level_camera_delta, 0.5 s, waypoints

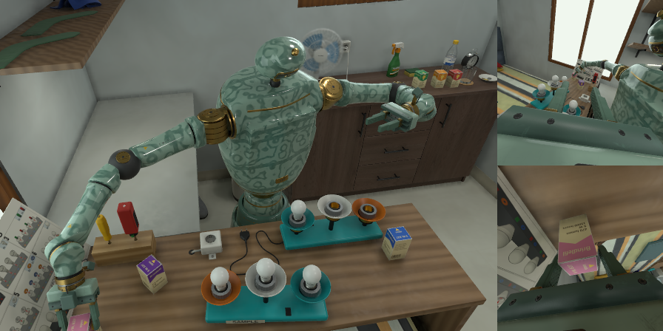R -470 869 446, 10 87 -49, 98 -1 19, 66. L 378 552 909, -88 0 -47, -47 0 88, 42. Base. Camera 949, -2 61 79, 100 3 0

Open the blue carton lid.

R551415519 L522590444510509478533 B500500500
